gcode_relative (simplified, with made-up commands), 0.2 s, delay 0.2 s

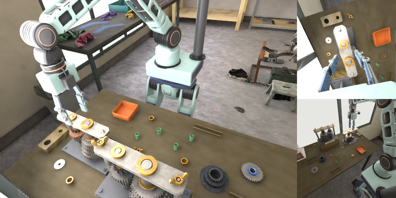R 601 -90 218, 0 0 -100, -100 -1 0, 63. Base. Camera 855 392 649, -64 -42 -64, -50 87 -7

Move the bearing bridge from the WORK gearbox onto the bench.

G91 G1 X-0.1 Y-0.4 Z-8.6
